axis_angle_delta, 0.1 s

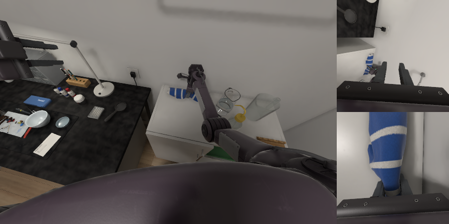R 649 -212 364, 3 4 -100, 94 -35 1, 28. L 470 283 797, 76 -38 -53, 57 0 82, 29. Base. Camera 124 -6 980, 54 -6 -84, -11 -99 0

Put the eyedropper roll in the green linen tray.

right position: -0.1 0.0 0.3; rotation: -0.37 -0.93 0.00 4.1; gripper: 2.6
left position: 0.0 0.0 0.0; rotation: -0.12 -0.11 0.99 0.1
base: 0.0 0.0 0.0
